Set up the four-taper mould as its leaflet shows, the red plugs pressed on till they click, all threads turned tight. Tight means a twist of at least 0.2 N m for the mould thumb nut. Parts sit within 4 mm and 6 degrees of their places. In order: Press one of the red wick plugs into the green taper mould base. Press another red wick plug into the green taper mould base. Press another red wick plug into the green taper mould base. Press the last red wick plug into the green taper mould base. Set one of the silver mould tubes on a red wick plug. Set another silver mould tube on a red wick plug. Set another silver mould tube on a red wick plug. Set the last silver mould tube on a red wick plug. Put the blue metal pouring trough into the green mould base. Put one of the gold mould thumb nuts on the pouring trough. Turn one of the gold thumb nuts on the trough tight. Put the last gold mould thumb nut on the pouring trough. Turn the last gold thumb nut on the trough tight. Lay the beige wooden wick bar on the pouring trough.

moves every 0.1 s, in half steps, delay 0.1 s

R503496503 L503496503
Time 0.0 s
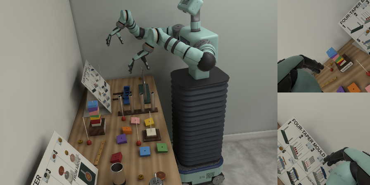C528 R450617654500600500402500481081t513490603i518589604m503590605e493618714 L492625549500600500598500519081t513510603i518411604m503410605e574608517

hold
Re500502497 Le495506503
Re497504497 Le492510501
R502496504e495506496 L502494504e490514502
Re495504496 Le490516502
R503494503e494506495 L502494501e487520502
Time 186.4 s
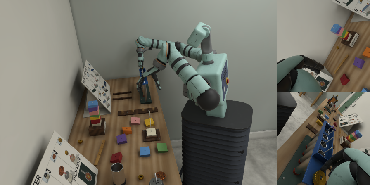C528 R492676680500600500478500402021t513516604i513562605m505536563e564646695 L504633504500598479600499495081t513510603i518411604m503410605e563625457

R503496500500500500500t500502500i500498500
R504496501t500504500i500496500e494508498
Re497512497
R503496500500504500500t500504500i500496500
R503496500500510500500t500503500i500497500
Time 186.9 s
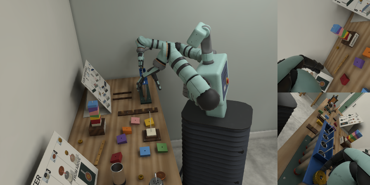C528 R492676680500600500478500403015t513520604i513559605m506536562e564648695 L504633504500598479600499495081t513510603i518411604m503410605e563625457

R503498500500518500500t500503500i500497500
R504498501500528500500
R504498501500546500500t501508498i501492498m500500498
R504498501500564500500t501514496i502486496m500500497
R502496501499580502500i502486496e556502533
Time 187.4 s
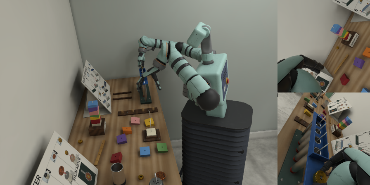C528 R492676680501600501449501414011t513523604i513556605m506536561e570648699 L504633504500598479600499495081t513510603i518411604m503410605e563625457

R502496501499590502500t502514496i502485495m500500497
R504496501499596502500m500500497
R503496500502596501500
R503496500502596501500m500500497
R504496501499596502500t503514496
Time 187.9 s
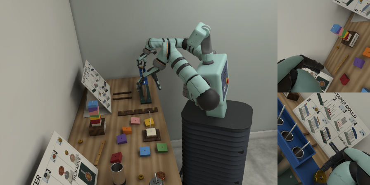C528 R492676680501600501402501483010t512524604i514556605m506537557e583644705 L504633504500598479600499495081t513510603i518411604m503410605e563625457

R504496501499596502500
R503496500500596500500m500500498
R503496500503596500500
R503496500503596500500
R503496500501596498500m500501499
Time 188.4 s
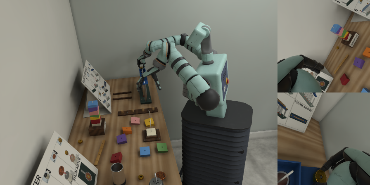C528 R492676680500600499426501567010t513524604i514556605m506537554e577634701 L504633504500598479600499495081t513510603i518411604m503410605e563625457

R503498500501596498500e434450438 Le496500499
R504496501503598500500
R504496501503596500500
R503496500501584498500
R503496500501568498500e453468428
